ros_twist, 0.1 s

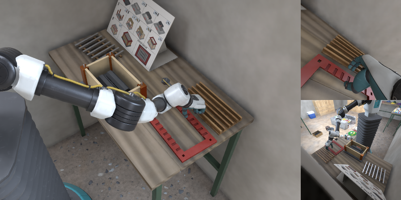R 205 -762 42, 0 0 -100, 45 -89 0, 41, tips 15 19 124, 24 75 125, 6 75 126, -10 40 66, -21 39 60. Base. Camera -590 -498 1071, 65 -7 -76, -10 -99 0

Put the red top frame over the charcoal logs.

twist: {linear: {x: -0.001, y: -0.001, z: -0.010}, angular: {x: 0.00, y: 0.00, z: 0.00}}
gripper: {position: 0.040}
thumb: {thumb_x: 0.000, thumb_y: 0.000, thumb_z: 0.000}
index: {index_x: 0.000, index_y: 0.000, index_z: 0.000}
middle: {middle_x: 0.000, middle_y: 0.000, middle_z: 0.000}
ring: {ring_x: 0.000, ring_y: 0.000, ring_z: 0.000}
little: {little_x: 0.000, little_y: 0.000, little_z: 0.000}
cmd_vel: {linear: {x: 0.000, y: 0.000}, angular: {z: 0.00}}
